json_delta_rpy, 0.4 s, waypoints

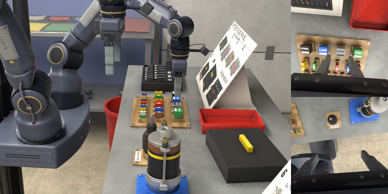R 327 -326 291, 0 0 -100, 0 -100 0, 110. L 501 24 95, 0 0 -100, 5 -100 0, 44. Base. Camera 477 -1353 596, -6 93 -36, 100 7 2

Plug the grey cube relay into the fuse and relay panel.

{"right": {"position": {"x": -1.2, "y": -4.1, "z": -0.2}, "rotation": {"roll": -0.2, "pitch": 0.0, "yaw": -0.1}}, "left": {"position": {"x": 0.3, "y": -0.8, "z": -43.1}, "rotation": {"roll": -0.2, "pitch": -0.1, "yaw": 0.0}}, "base": {"forward": 0.1, "left": 0.2, "turn_left": 0.0}}
